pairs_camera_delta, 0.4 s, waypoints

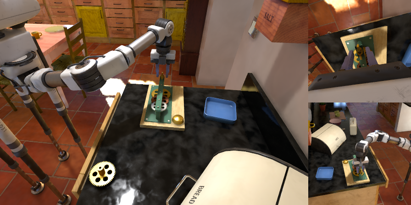R 41 -140 837, 0 76 65, 99 7 -9, 35. Base. Camera 546, 0 -76 -65

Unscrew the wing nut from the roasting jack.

position x=+0 y=+4 z=+3 grip=-35 | base forward=+0 left=+0 turn_left=+0.0
